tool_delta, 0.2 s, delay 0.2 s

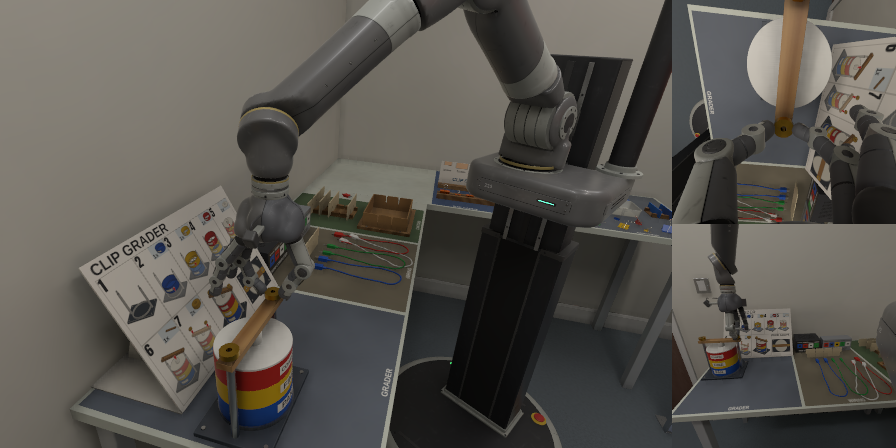R -92 399 592, 0 100 0, -98 0 22, 22, tips 0 -24 175, 30 94 176, 0 21 177, -30 95 176. Base. Camera 601, 2 42 91, 100 -5 0

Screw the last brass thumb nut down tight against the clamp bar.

R500499503500500463506t500497500i500500500m500503500r500500500 B500500500
